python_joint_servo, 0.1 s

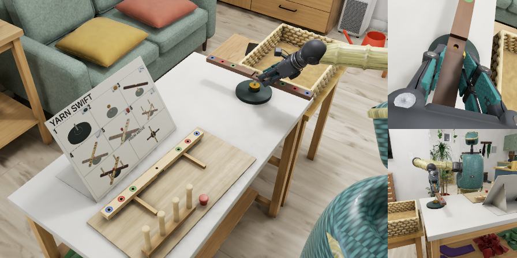R joints 116 69 64 109 82 45 23, 820 -374 113, 63 24 -74, 36 -93 0, 31. Torso joints 492. Base. Camera -99 581 1051, 61 -41 -68, -55 -83 1
arm.servo_j([2.023, 1.199, 1.109, 1.902, 1.437, 0.787, 0.408])
arm.gripper.move(0.031)
torso.move(0.492)
base.move(0.000, 0.000, 0.000)

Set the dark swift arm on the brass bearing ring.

arm.servo_j([2.011, 1.188, 1.107, 1.867, 1.447, 0.765, 0.384])
arm.gripper.move(0.020)
